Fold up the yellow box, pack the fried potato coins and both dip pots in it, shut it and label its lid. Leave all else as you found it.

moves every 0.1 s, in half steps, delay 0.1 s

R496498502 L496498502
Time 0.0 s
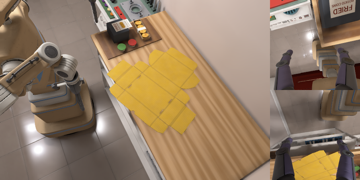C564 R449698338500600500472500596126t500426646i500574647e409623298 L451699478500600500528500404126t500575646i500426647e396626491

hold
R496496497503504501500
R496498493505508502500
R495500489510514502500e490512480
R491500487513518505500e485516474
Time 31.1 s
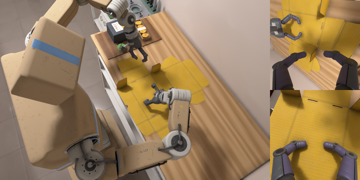C564 R539734353467586538575500566043t500470630i500530631e548664274 L522702393535587464440550563044t500530630i500470631e447638438

R493446445498452477500 L486450522509500509500
R490436416499440471500t500499499i500500499e509428460 L476448536515500513500
R488454390497438470500t500500498i500497498e507426441 L472462525512496516500
R489476376497438470500t500500497i500496497e504440427 L482494469499480521500
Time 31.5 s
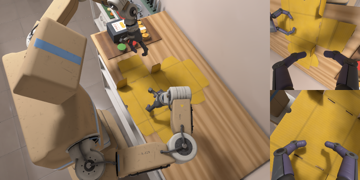C564 R539726343470591528554491584048t500469633i500534633e549654270 L521694397530590469437543565044t500531630i500470631e447630435

R488490375497438470500e498454428 L494526416487464524500
R489504378495438471500e495462431 L501552388481456525500
R489516392495438471500e493474445 L499564389481456525500
R489532410495438471500e496488460 L498574392480454523500
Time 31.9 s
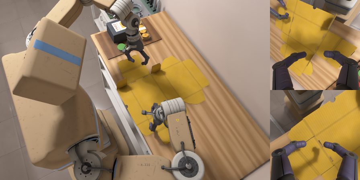C564 R537724319481597516512486598044t500469630i500530630e550644255 L519697385522593469420535548044t500531630i500470631e454631430

R490542434496444473500 L498578401480454523500
R494546461497456479500 L498582405478454524500
R496536482496472487500 L497580417480456523500e540568474
R496520495497486495500 L498578428479454521500e532570478
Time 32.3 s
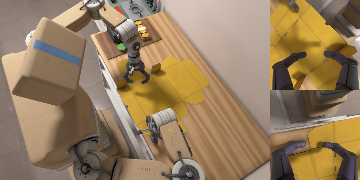C564 R536733304495599509468490594044t500469630i500530630e549644248 L519716361515591462403521511044t500531630i500470631e466644424

R496504500499496498500 L498572445479454521500
L496568464480454523500
Rt500500501 L497562479481460520500
L496544493488476512500
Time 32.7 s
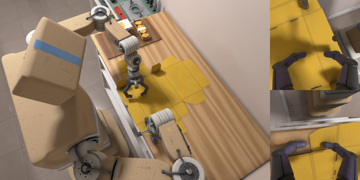C564 R536735303497600508464491593044t500470629i500530630e549645250 L519731350514588454403504477044t500531630i500470631e470658420

L497528499
L496516502
Rt500500501
L495514503
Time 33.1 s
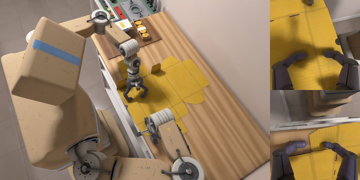C564 R536735303497600508464492593044t500470629i500530630e549645250 L519734349515586452404500471044t500531629i500470629e470664420

Lt500500502
R496500506t500499502 Li500499503
R491500518 Lt500499503
R489500528 Li500499504
R489500523
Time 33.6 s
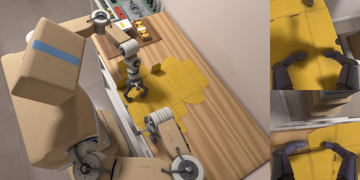C564 R535735305497600508464492593044t500469630i500530630e550645251 L519734349515586452404500471044t500531629i500470629e470664420

R493496512505500502500 Lt500500503i500499504
R495484507516500506500t500502501 Lt500500503i500499504
R495472504525500510500
R495460507530500512500t500505499 Lt500500503i500498504
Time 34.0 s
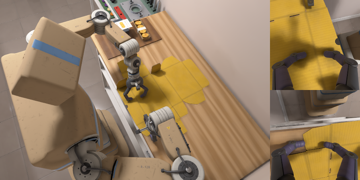C564 R535733307495599513464486592048t500466632i500530630e550645251 L519734349515586452404500471044t500531629i500470630e470664420

R492454511533500513500t500506498
R487452520534500515500t500507498 Lt500499504
R484452526534500515500t500509497 Li500498505
R480454532533502513500t500511497
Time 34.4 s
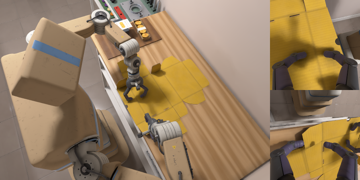C564 R534725308487593534466464587051t500462632i500530630e547647234 L519734350515586452404500471044t500530630i500470630e470663420

R475460541533502513500t500513497 Li500497505
R469474555533500513500t500513498 Lt500500503
R465490561530500512500t500506502e500524496 Lt500501503
R468500562525502510500t500499506
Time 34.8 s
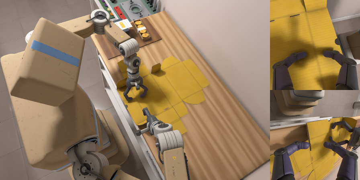C564 R529717316480583552469445577036t500478625i500530630e544649226 L519734350515586452404500470043t500529631i500470631e470663420

R466502559522502509500t500498504
R468512553522500509500t500497503
R470524548519500506500t500496502 Lt500501502i500496503
R475536541511500504500t500495501
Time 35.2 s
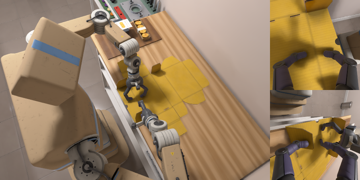C564 R523719327476574562473433569038t500475630i500530630e546655230 L519734350515586452404500470043t500530631i500471631e470663420

R479538530t500495501
R487524515t500496501
R498500505t500497501 Li500495504
R512474501t500497501
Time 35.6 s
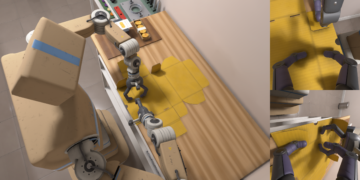C564 R520725334474571565474430566043t500471631i500530630e548661235 L519734350515586452404500471043t500530630i500471630e470663420

R518456500t500497501 Le501500497
R513466498 Le503486496
Le505476496
Rt500501499e501496502 Li500495504e507470492
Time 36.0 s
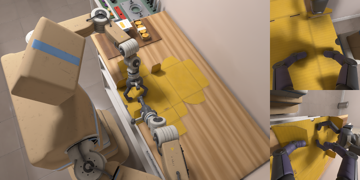C564 R522719334475571566474430566046t500468632i500530630e548657234 L519734350515586452404500470043t500530630i500470630e470661420

R516490497496502497500 L496510502e503470492
R558472492487504491500 L496496502t500502503i500494504e504474494
R598462477480504486500t500501499 L508482507e505478496
R615464457473506482500 L536472523e505480487
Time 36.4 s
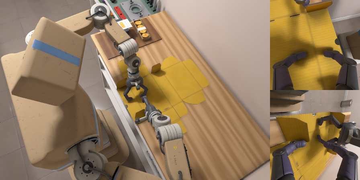C564 R531716332478575562473434570045t500469631i500530630e547654234 L519733350514587452404499471045t500531632i500469632e471654419

R620476439473506482500 L562470536t500499499i500504499e514482478
R619490429471506481500 L577476545t500491495i500517493e522486467
R620506439471506481500 L583484546t500485492i500527487e526494449
R621520479471506481500 L583490546t500501499i500499499e534500437
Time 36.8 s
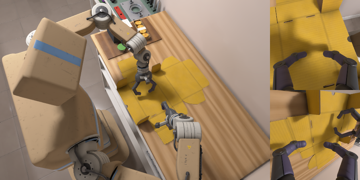C564 R555713320490587548469452582044t500469630i500530630e546645234 L532729357514587452404499471035t500527630i500475630e473651415

R620532522472506480500 L581496547
R601542553472508478500 L573508544501498497500
R581552561472508478500 L562516536501496497500
R556560551472506478500 L544522525
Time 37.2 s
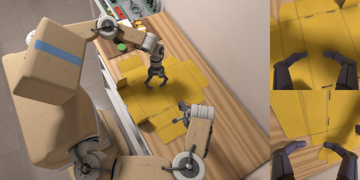C564 R577719323501595533468470590044t500469630i500530630e549642253 L547729365514587452404499471041t500529630i500472631e480653400

R537564535475506481500 L528524515i500499500
R516556519481504485500 L508526507501500497500
R504542509488502490500 L496522502e497528499
R499524503 L491516500
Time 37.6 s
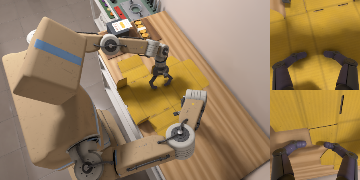C564 R586733330514598515468490594044t500469630i500530630e547647275 L555734369515586452404500471043t500531629i500471630e482665387

hold
R498502501
Lt500500502i500499502
R495500507
R488500521 Li500499503
